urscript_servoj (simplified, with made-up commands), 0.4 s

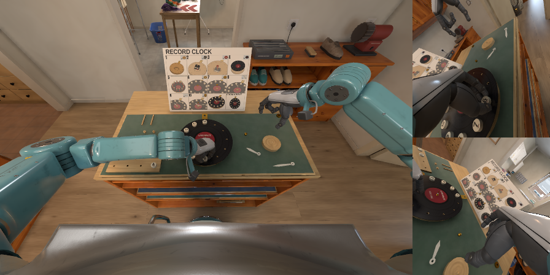R joints 49 57 -40 119 62 -73 18, 472 -234 176, 0 0 -100, 86 51 1, 47, tips 15 5 124, 15 89 124, 6 43 74. L joints 59 30 -84 121 30 -68 46, 371 5 56, 2 1 -100, -69 73 0, 15, tips 15 -30 125, 24 -60 125, 7 -60 125. Torso joints 365. Base. Head 0 55. Camera 121 0 551, 57 0 -82, 0 -100 0
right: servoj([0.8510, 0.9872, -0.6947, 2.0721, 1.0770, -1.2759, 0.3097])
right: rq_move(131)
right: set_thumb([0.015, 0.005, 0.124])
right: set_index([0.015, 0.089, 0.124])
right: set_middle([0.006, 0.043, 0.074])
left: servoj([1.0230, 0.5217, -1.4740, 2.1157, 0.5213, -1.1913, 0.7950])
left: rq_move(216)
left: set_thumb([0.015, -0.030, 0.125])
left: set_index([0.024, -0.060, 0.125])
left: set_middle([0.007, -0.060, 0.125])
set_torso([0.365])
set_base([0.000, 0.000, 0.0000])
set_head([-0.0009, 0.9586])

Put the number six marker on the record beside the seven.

right: servoj([0.8514, 0.9865, -0.6950, 2.0711, 1.0770, -1.2760, 0.3092])
right: set_middle([0.006, 0.044, 0.075])
left: servoj([1.0144, 0.5245, -1.4782, 2.1088, 0.5089, -1.1788, 0.7926])
left: rq_move(254)
left: set_thumb([0.016, -0.034, 0.124])
left: set_index([0.024, -0.058, 0.125])
left: set_middle([0.006, -0.059, 0.125])
set_head([-0.0039, 0.9596])
